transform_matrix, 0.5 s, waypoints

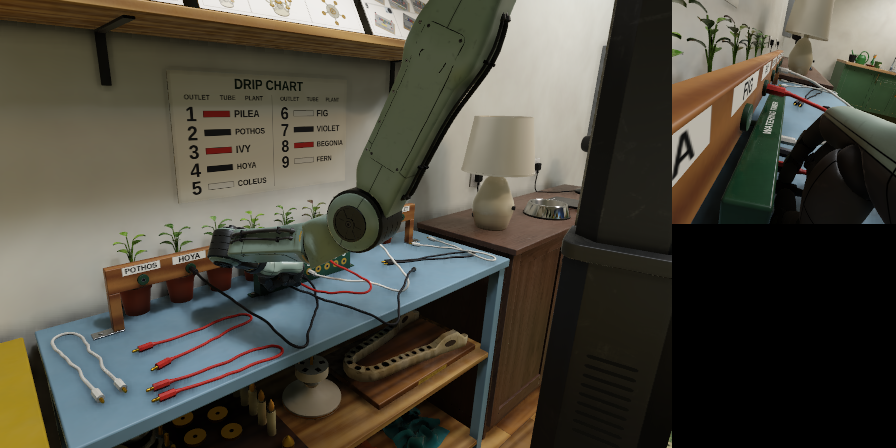R 593 -168 804, 29 -38 -88, -42 -87 24, 0, tips 20 42 129, 25 67 132, 8 54 76, -14 52 68. Base. Camera -109 573 1263, 56 -78 -28, -81 -59 1
matrix: 0.858 -0.421 0.294 0.593 -0.299 -0.875 -0.382 -0.168 0.418 0.240 -0.876 0.804; gripper: 0.000; thumb: 0.020 0.042 0.129; index: 0.025 0.067 0.132; middle: 0.008 0.054 0.076; ring: -0.014 0.052 0.068
base: 0.000 0.000 0.000

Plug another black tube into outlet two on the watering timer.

matrix: 0.857 -0.422 0.296 0.592 -0.299 -0.875 -0.382 -0.168 0.420 0.239 -0.875 0.804; thumb: 0.024 0.051 0.124; index: 0.027 0.057 0.127; middle: 0.008 0.054 0.075
